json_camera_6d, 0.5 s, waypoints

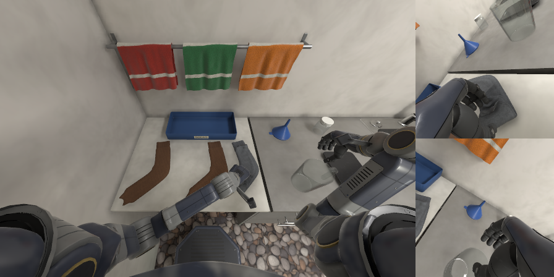R 429 54 508, 0 61 79, 21 -77 60, 41, tips 15 19 124, 21 75 126, 4 75 126, -13 75 122, -28 78 109. L 156 206 665, 7 55 83, -69 63 -36, 39, tips 15 -20 124, 21 -73 125, 4 -74 125, -12 -74 122, -28 -76 109. Base. Head 0 52. Camera 985, 0 -62 -79
{"right": {"position": [0.429, 0.054, 0.508], "rotation": [-0.978, -0.163, 0.131, 0.209, -0.773, 0.599], "gripper": 0.041, "thumb": [0.015, 0.019, 0.124], "index": [0.021, 0.075, 0.126], "middle": [0.004, 0.075, 0.126], "ring": [-0.013, 0.075, 0.122], "little": [-0.028, 0.078, 0.109]}, "left": {"position": [0.156, 0.206, 0.665], "rotation": [0.721, 0.546, -0.427, -0.689, 0.630, -0.358], "gripper": 0.039, "thumb": [0.015, -0.020, 0.124], "index": [0.021, -0.073, 0.125], "middle": [0.004, -0.074, 0.125], "ring": [-0.012, -0.074, 0.122], "little": [-0.028, -0.076, 0.109]}, "base": [0.000, 0.000, 0.000], "head": [0.001, 0.906]}

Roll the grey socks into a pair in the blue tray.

{"right": {"position": [0.429, 0.054, 0.508], "rotation": [-0.978, -0.163, 0.131, 0.209, -0.773, 0.599], "gripper": 0.041, "thumb": [0.015, 0.020, 0.124], "index": [0.021, 0.076, 0.126], "middle": [0.004, 0.075, 0.126], "ring": [-0.013, 0.075, 0.122], "little": [-0.028, 0.078, 0.109]}, "left": {"position": [0.157, 0.231, 0.695], "rotation": [0.721, 0.547, -0.425, -0.684, 0.659, -0.314], "gripper": 0.033, "thumb": [0.015, -0.022, 0.124], "index": [0.021, -0.072, 0.125], "middle": [0.004, -0.070, 0.125], "ring": [-0.012, -0.072, 0.122], "little": [-0.028, -0.074, 0.109]}, "base": [0.000, 0.000, 0.000], "head": [0.001, 0.906]}
